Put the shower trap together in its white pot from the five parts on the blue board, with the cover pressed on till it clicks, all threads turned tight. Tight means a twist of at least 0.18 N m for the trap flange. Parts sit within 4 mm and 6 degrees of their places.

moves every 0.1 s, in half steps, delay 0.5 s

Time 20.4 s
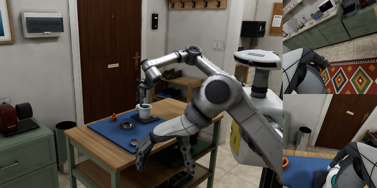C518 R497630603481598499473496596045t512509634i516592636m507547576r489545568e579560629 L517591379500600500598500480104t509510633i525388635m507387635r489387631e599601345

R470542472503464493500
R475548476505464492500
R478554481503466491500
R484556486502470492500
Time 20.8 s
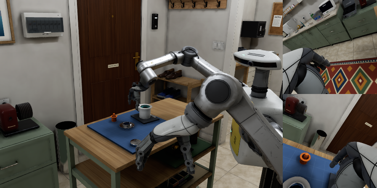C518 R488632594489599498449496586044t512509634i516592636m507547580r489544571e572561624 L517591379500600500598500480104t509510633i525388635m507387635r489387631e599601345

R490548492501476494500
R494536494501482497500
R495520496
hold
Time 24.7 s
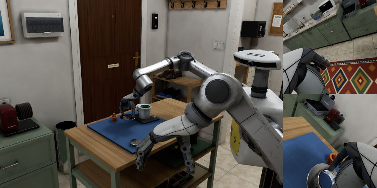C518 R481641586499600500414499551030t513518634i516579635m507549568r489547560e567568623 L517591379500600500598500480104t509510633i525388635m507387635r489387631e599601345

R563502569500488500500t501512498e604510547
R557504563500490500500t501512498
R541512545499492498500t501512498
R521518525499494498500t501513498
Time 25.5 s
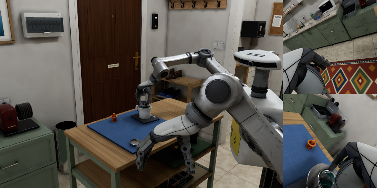C518 R506631612499600500406499535030t513518634i516579635m507549568r488547560e602566642 L518591380500600500598500480104t509510633i525388635m507387635r489387631e599601345

Rt500513498
Rt500513498
R496504498502500499500t500513498
R497508495t500513498
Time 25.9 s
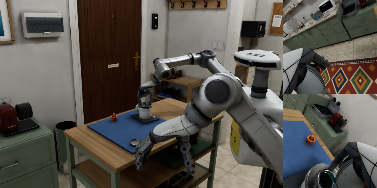C518 R508633614500600500406500533030t513518634i516579635m507549568r488547560e606567644 L517591379500600500598500480104t509510633i525388635m507387635r489387631e599601345

R497512495t500513498
R498516497t500513498
R499514498500508500500t500513498
R496506498500522500500t500512498
R496504498500542500500t500512499
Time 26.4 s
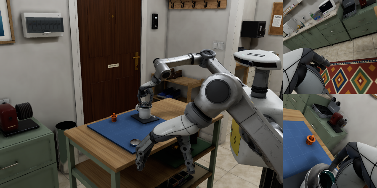C518 R508633615500600500406500533030t513518634i516579635m507549568r488547560e606567644 L517591380500600500598500480104t509510633i525388635m507387635r489387631e598601345

R496504498502560499500t500512499
R496504498502564499500t500512499
R496504498502554499500t500512498e465486482
R496504498502536499500t500512498
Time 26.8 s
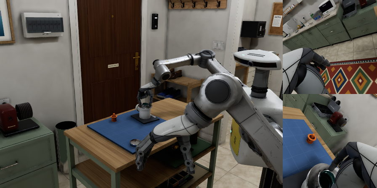C518 R508636614500600500406500535030t513518634i516580635m507549568r488547560e605568644 L517591380500600500598500480104t509510633i525388635m507387635r489387631e598601345

R498504497502516499500t500512498
Rt500512498
Rt500512498
Rt500512499
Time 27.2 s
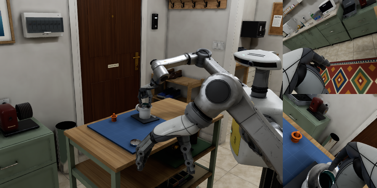C518 R507636614500600500426500567030t513518634i516580635m507549568r488547560e597566641 L517591379500600500598500480104t509510633i525388635m507387635r489387631e598601345

R496502498t500506499i501494499
R496500498t500500501i500499500
R500498496505502504500t500499500i500501500
R503500491515502512500
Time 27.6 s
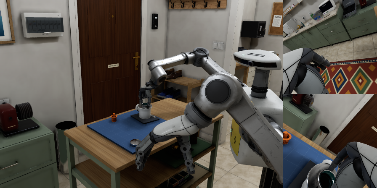C518 R507636615500600500437500578030t513518634i516580635m507549568r488547560e593564638 L518591380500600500598500480104t509510633i525388635m507387635r489387631e598601345

R499502484522500516500t500499500i500501500
R488502477525500517500i500501500
R468504480522500516500t499496500i500502500
R448506489521500515500t499494500
R439508508518500513500t499493500
R443510529t499493500
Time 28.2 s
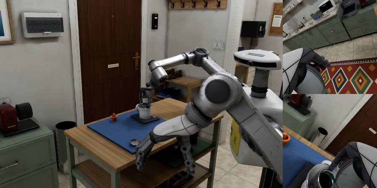C518 R508635614496600505438494578032t513517634i516582635m507549568r488547560e593564638 L517591380500600500598500480104t509510633i525388635m507387635r489387631e599601345

R460512549t499492500
R481512562e531506518
R508512564t499493500
R532512558
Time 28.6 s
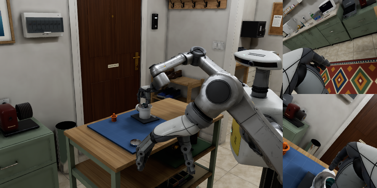C518 R502634611484597521440474576032t513518634i516583635m507549568r488547560e585563634 L518591379500600500598500480104t509510633i525388635m507387635r489387631e599601345

R551512539
R563510517t498490501
R562510489t498488501
R553510464t498487501
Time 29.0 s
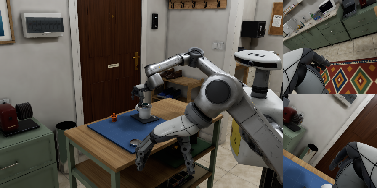C518 R493634620482595524440470575033t513516633i516584635m507549568r488547560e584564634 L517591379500600500598500480104t509510633i525388635m507387635r489387631e598601345

R534510445t498487501
R511512436t498487501
R486514438
R465514446t498488500e448492474
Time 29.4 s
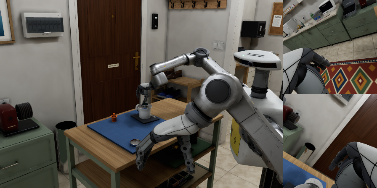C518 R503634629481595524441469574031t514519633i516584635m507549568r488547560e596564640 L518591380500600500598500480104t509510633i525388635m507387635r489387631e598601345

R450514463t498487500
R438514481t498486500
R437512505t498485500
R443512529t498485499
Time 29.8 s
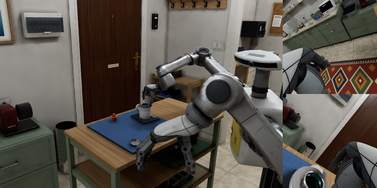C518 R511633619480595524441469574034t513516634i516584635m507549568r488547560e596563639 L518591379500600500598500480104t509510633i525388635m507387635r489387631e598601345

R459514548t498487499
R481516562t499492499
R507518567t500497500
R535518563t500498500
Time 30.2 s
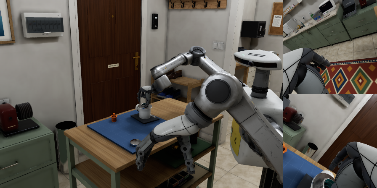C518 R502634612481595524441470575033t513517634i516584635m507549568r488547560e585562633 L518591380500600500598500480104t509510633i525388635m507387635r489387631e598601345

R557514544t499495500
R567512519
R562510486t498490500
R552510462e531492508
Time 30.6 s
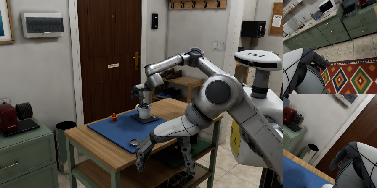C518 R493633619482596523440471575043t511507633i516584635m507549568r488547560e584564634 L517592379500600500598500480104t509510633i525388635m507387635r489387631e599601345

R532512446498500497500
R509514440493500493500t499493500
R492518446487500487500
R480518461481500481500
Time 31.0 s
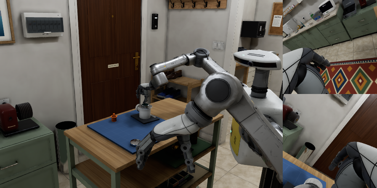C518 R503634629481595524441470575033t513517633i516584635m507549568r488547560e596565640 L518591380500600500598500480104t509510633i525388635m507387635r489387631e598601345

R481516481476500477500
R485510498472500475500
R491504504476500482500
Rt499497501
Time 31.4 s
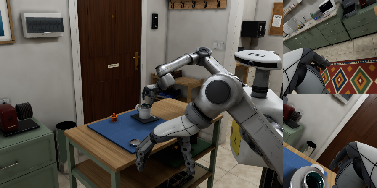C518 R511634619482596522440472575035t513515633i516584635m507549568r488547560e596563639 L518591379500600500598500480104t509510633i525388635m507387635r489387631e599601345

R497500499t501505501i500501500m500499505r500498504
Rt501507501m500499506r500499505
Rt501507500m500500506r500499506
Rt500501500i500496500m500499509r501498508
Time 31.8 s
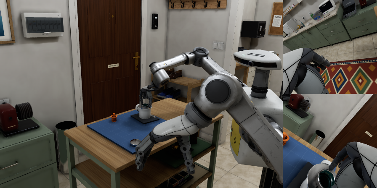C518 R508636614497600506438494578038t512512633i516584635m507549568r488547560e592564638 L517591380500600500598500480104t509510633i525388635m507387635r489387631e598601345

R497504499t500502500i500495500
R497506499t500502500
Ri501500500
R498506497t501503500
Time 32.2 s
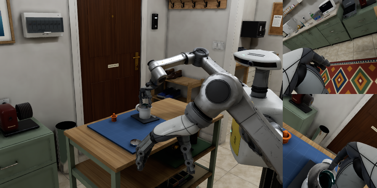C518 R508636614500600501438500578037t512512634i516584635m507548572r489546563e593564638 L518591379500600500598500480104t509510633i525388635m507387635r489387631e599601345

R498508497t500504500
R496508498500510500500t501504500
R497508499499528498500t501504500
R496508500499554498500t501505500i499500500
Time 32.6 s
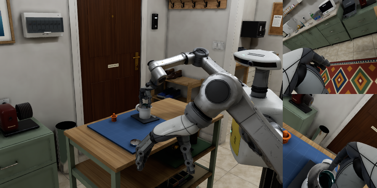C518 R508636615500600501438500578032t513516634i516582635m507547580r489544571e593564638 L517591380500600500598500480104t509510633i525388635m507387635r489387631e599601345

R496508500500578500500t500501500i499499500e446494468
R497508499502592499500t501509499i500491499m500500498r500500499e437496462
R498508501501596497500t501518496i501483497m500500496r500500497e436506463
R500508500501588497500t502523495i502478495
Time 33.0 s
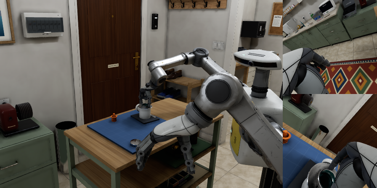C518 R508637614500600501440500580031t513518634i517583635m507547580r490544571e592564638 L518591379500600500598500480104t509510633i525388635m507387635r489387631e599601345

R499508498501574497500t501522495m500500496r500500497
R499506498499558498500t502524495i501479496m500500497r500500497e474500478
R499506498499542498500t502523495m500500497r500500497e484488479
R499506498501528497500t502524495m500500497r500500497
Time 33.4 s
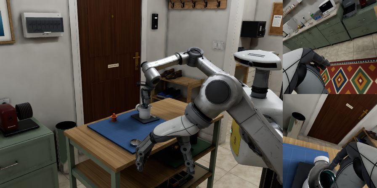C518 R507637614499600500485500599029t513519634i517582635m507547580r490544571e581564631 L517591379500600500598500480104t509510633i525388635m507387635r489387631e598601345

Rt502523495m500500497r500501497
Rt502523495i500479495m500500497r500501497
Rt502523495m500500497r500501497
Rt502523495m500501497
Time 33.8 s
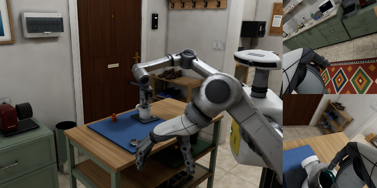C518 R508637615500600500538500593027t514520634i519580635m507547575r490544567e571565625 L517591380500600500598500480104t509510633i525388635m507387635r489387631e598601345

Rt501512498i499489498m500500499
Rt500499500i500499500m500500502r500500502
R501502494i500501500
R500500496
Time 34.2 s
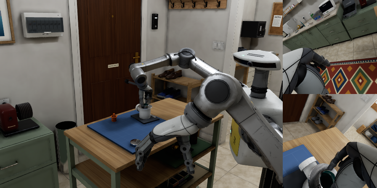C518 R507637615500600500548500588027t514520634i519580635m507547571r490545563e569564622 L517591380500600500598500480104t509510633i525388635m507387635r489387631e598602345

R498486497499500503500t500499500i499500500e514480503
R499464498500494504500i500501500e526458500
R498436497500486507500t499497500i500503500e539448501
R495412496501478509500i499503500m500500504r500499503e549450506
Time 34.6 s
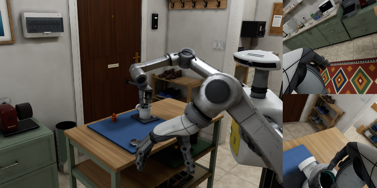C518 R507637615500600500548500588029t513519634i519581635m507547570r490545562e569564622 L517591380500600500598500480104t509510633i525388635m507387635r489387631e598602345

R470420493502474511500i498502500m500500506r500499505e534462502
R429456486501470513500i498501500m500500507r500499506
R398490478503466515500i499501500
R386504474503466515500m500500503r500500503
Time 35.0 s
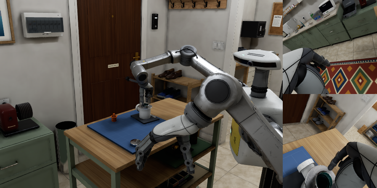C518 R508631615498600500546501589031t513518634i519583636m507547571r489545564e570560622 L517591380500600500598500480104t509510633i525388635m507387635r489387631e599601345

R384504475504466517500
R387502475502466518500
R399516477502466518500
R417544482502466518500
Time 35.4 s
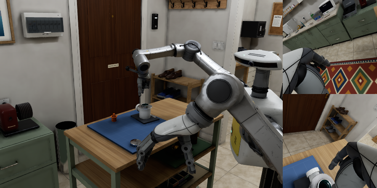C518 R498618613490599499526504596034t513516634i517585636m507547578r490544569e574552620 L518591379500600500598500480104t509510633i525388635m507387635r489387631e598601345

R443572489502466518500
R466594496502468518500
R483594496501472516500
R491578497500478512500
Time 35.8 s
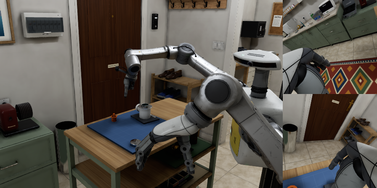C518 R475618608480598497502504600035t513515634i517586636m507547580r490544571e564556613 L517591379500600500598500480104t509510633i525388635m507387635r489387631e598601345

R493548497500488507500
R496524498
R498508497499498503500
hold
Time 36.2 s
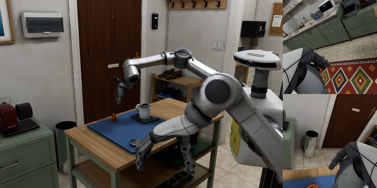C518 R464633606471595492478501598035t513515634i517586636m507547580r490544571e561563614 L517591380500600500598500480104t509510633i525388635m507387635r489387631e598601345

hold
R494506499t500503500i499497500
R491510497t501504500i500495500
R487514494i500495500
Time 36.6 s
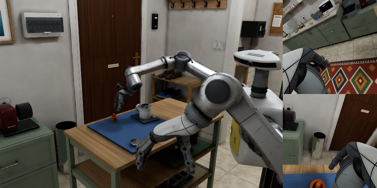C518 R463641605467594490470500596035t513515634i517586636m507547580r490544571e561568617 L517591379500600500598500480104t509510633i525388635m507387635r489387631e599601345

R487516494t500503500i500495500
R485518495t501503500i500495500
R486518497i500495500
R490518495t501504500i500494500
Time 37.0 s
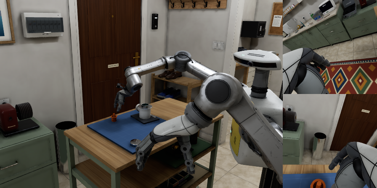C518 R463641605467594490470500595033t513516634i516584636m507547580r490544571e562568618 L518591379500600500598500480104t509510633i525388635m507387635r489387631e598601345

R490518495t501504500i500495500
R493516497t501504500i500494500
R494514499t501504500i500494500
R496512498t501504500i500494500
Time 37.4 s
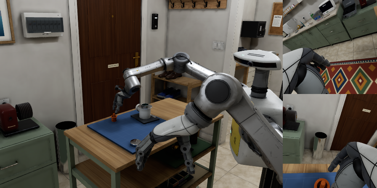C518 R461644604467594490470500595026t514520634i516578636m507547580r490544571e559570616 L517591379500600500598500480104t509510633i525388635m507387635r489387631e598601345

R497510499t501504500i500494500
R497508499t500504500i500494500
Rt501504500i501494500
Rt501504500i501494500
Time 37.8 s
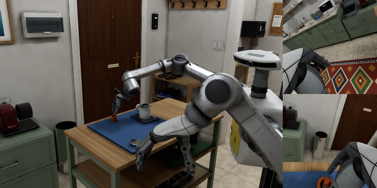C518 R459647604467594490470500595018t514525634i517572636m507547580r490544571e558572615 L517591379500600500598500480104t509510633i525388635m507387635r489387631e598601345

Rt501504500i501494500
Rt501504500i501494499
Rt501504500i501495499
Rt500501500i500497499
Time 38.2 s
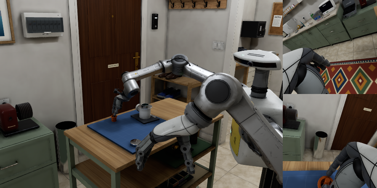C518 R459648604467594490470500595010t515529634i517565636m507547580r490544571e557573615 L517591379500600500598500480104t509510633i525388635m507387635r489387631e598601345

Rt500505498i500494498m500500499r500500499
Rt501509497i501490496m500500497r500500497
Rt501512497i502488496m500500496
R499496498t501511497r500500497
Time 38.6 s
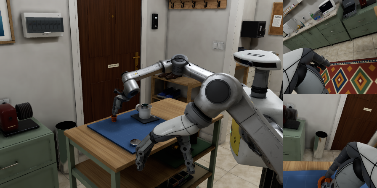C518 R459648604467594490470500595003t516533634i518558636m507547580r490544571e557573615 L517591379500600500598500480104t509510633i525388635m507387635r489387631e598601345

R499478498t501511497m500500497r500500497
R497458499t501511497m500500497r500500497
R499434498t501511497m500500497r500500497
R502416499t501511497m500500497r500501497
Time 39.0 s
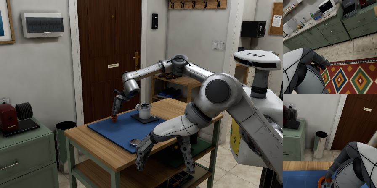C518 R459648604467594490470500595002t516534634i518557635m507547578r490544569e557573615 L517591379500600500598500480104t509510633i525388635m507387635r489387631e598601345

R521412503t501511497m500500497r500501497
R540416510t501511497m500500497r500501497
R565438516t501511497m500500497
R581462519t501511497m500501497r499501498
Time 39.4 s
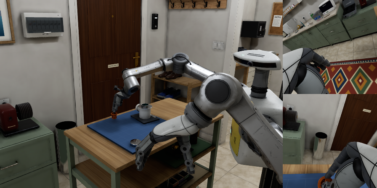C518 R459642604467594490470500595001t516534634i518557636m507547574r490544566e558571615 L517591380500600500598500480104t509510633i525388635m507387635r489387631e598601345

R592486522499500498500t501511497
R598498523t501511497m500501499r500502499e592482555
R598504523t501511497
R598504523t501511497
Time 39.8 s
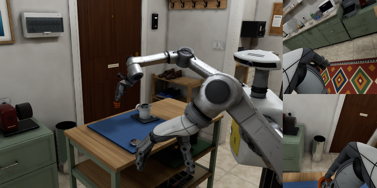C518 R466624605466594490470500595001t516534634i518557636m507547570r490545562e565562618 L517591379500600500598500480104t509510633i525388635m507387635r489387631e598601345

R592506522t500511497
R584506520t500511497
R561514513t500511497
R536520508t500511497
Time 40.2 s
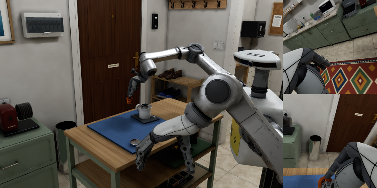C518 R486620610466593489470500595002t516534634i518557636m507548568r489547560e582557628 L517591380500600500598500480104t509510633i525388635m507387635r489387631e598601345

R513518501t500511497
Rt500511497
Rt500511497
Rt500511497
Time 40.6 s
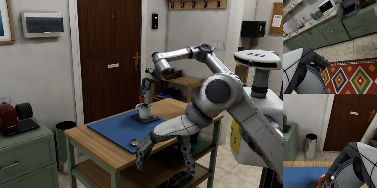C518 R505620615466593489470500595002t516534634i518557636m507548568r489547560e599557637 L518591380500600500598500480104t509510633i525388635m507387635r489387631e599601345

Rt500511497
R497502499t500511497
Rt500511497
R497502499t500511497
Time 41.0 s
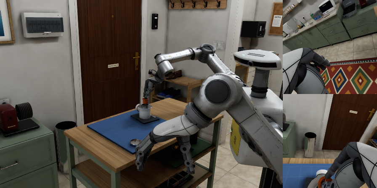C518 R508623616466594489470500595002t516534634i518557636m507548568r489547560e603558639 L517591379500600500598500480104t509510633i525388635m507387635r489387631e599601345

Rt500511497
R497502499t500511497
Rt500511497
Rt500511497
R496504498503500501500t500511497
R496508498504500502500t500511497
R496514498504500502500t500511497
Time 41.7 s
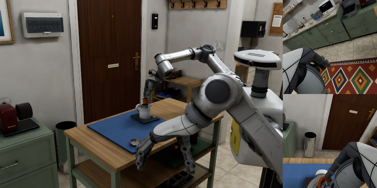C518 R508623616467594489470500595002t516534634i518557636m507548568r489547560e603558639 L518591379500600500598500480104t509510633i525388635m507387635r489387631e598601345

R496520498t500511497
R499524498t500511497
R499528498t500511497e507502503
R497532499t500511497
R496534498t500511497
R498534497t500511497
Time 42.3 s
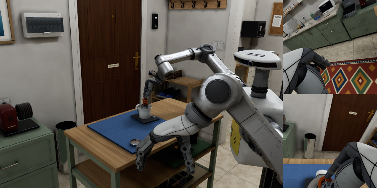C518 R508624616465593491470498595002t516534634i518557636m507548568r489547560e602558639 L517591379500600500598500480104t509510633i525388635m507387635r489387631e599601345

R497532499t500511497
R497526499t500511497
Rt500511497
Rt500511497
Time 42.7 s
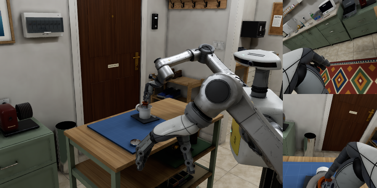C518 R508629616465593491470498595002t516534634i518557636m507548568r489547560e601559639 L518591380500600500598500480104t509510633i525388635m507387635r489387631e599601345

Rt500511497
R499502498t500511497
Rt500506498i501495498
R497498499t500501500i500499500
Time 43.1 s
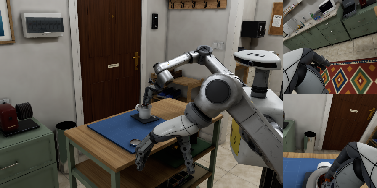C518 R508636616465593491470498595002t516534634i518557636m507548568r489547560e599561639 L517591380500600500598500480104t509510633i525388635m507387635r489387631e599601345

R496494498t500499500i500501500
R496492498
R497490499t500499500i500501500
R499488498t500499500i500501500
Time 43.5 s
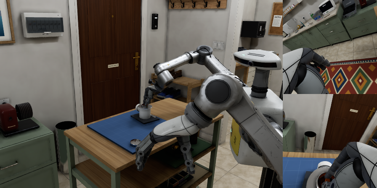C518 R508636616465593491470498595002t516534634i518557636m507548568r489547560e599561639 L517591379500600500598500480104t509510633i525388635m507387635r489387631e599601345

R498478494t499495500i499505500m500500501
R496466486502498499500t499492500i499512499m500499505r500498505
R492464462502494499500t498490500i498516500m500499504
R489478427501490497500t498489500i499516500m500499508r500499506
